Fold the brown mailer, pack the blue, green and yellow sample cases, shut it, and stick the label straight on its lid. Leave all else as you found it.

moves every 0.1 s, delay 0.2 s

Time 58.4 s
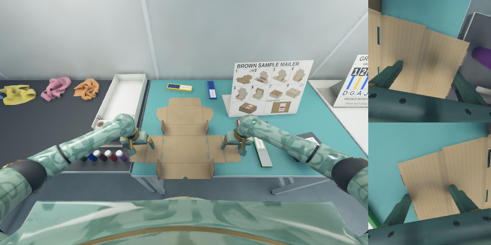C555 R557667322492600500400492500081e605588268 L445667323508600500400508499108e395592269 E500555

R486472499500500511500 L514471498500500488500
R487481499500500509500 L513480499500500490500
hold
R499499501500500502500 L501499500
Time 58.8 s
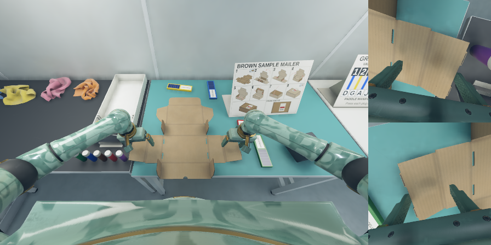C555 R553657322481598500402481500079e609585267 L448657323519598500402519500107e391589268 E500555

hold
L500499499
hold
R507505500500500498500 L496505499500500502500
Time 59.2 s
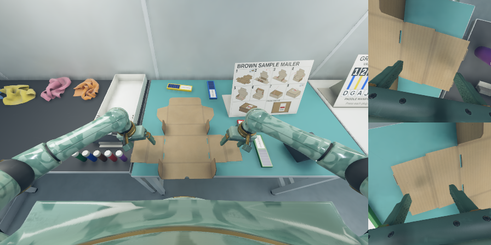C555 R553657322479598500402479500079e609585267 L449657323521598500402521500107e390589268 E500555

R519514502500499493500 L488515499500499507500
R522520502500499491500 L486522499500499509500
R513522502500500493500 L490524500500500507500
R505518500500500496500 L496518500500500504500
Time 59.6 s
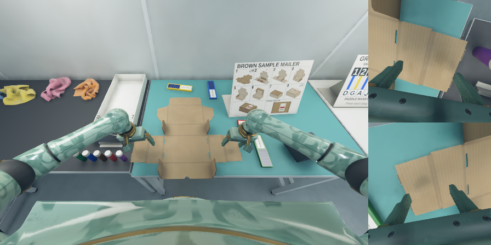C555 R559662323486599500401486499079e608586267 L445662323513599500401513499107e392590268 E500555

R501509499 L499508500500500502500
hold
hold
hold
